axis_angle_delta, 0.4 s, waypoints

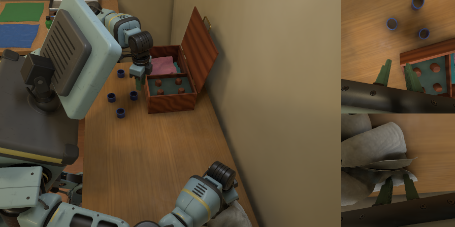R 714 -207 16, 34 7 -94, -20 98 0, 25. L 440 251 190, -1 0 -100, 51 86 0, 30. Base. Camera 356 -593 959, 17 65 -74, 98 -18 7

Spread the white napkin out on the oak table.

right position: -2.4 3.8 -0.3; rotation: 0.02 0.10 0.99 6.5; gripper: 2.5
left position: 0.1 0.0 0.0
base: 0.0 0.0 0.0
